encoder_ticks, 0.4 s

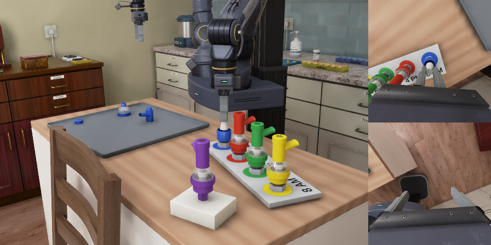R joints 11 -1 9 109 -21 72 4, 351 -294 237, 0 0 -100, 0 -100 0, 110. L joints 86 23 35 85 -28 61 -66, 262 627 104, 0 0 -100, -35 -94 0, 18. Torso joints 535. Base. Camera 620 1621 421, -23 -93 -30, -97 25 -3
2177,2035,2151,3289,1810,2872,2097,110,3030,2315,2441,3017,1732,2737,1300,18,535,0,0,2048

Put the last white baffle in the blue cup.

2176,2034,2151,3287,1811,2874,2096,110,3038,2345,2452,3028,1701,2709,1322,15,534,0,0,2048
